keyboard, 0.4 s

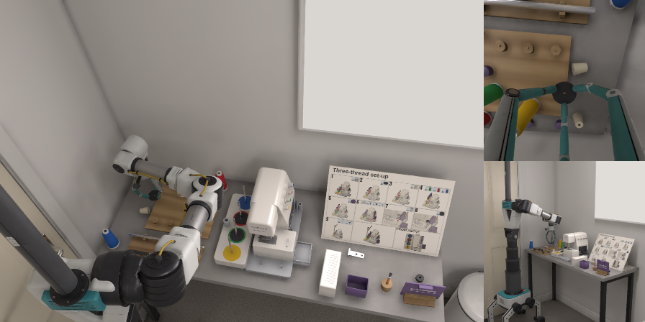R -494 1452 1053, 0 100 1, -78 -1 63, 39, tips 0 -25 198, 23 13 199, -23 13 199. Base. Camera 2281, -7 77 64, 100 9 0

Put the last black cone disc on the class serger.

> d91 r50 s20 e10 x15
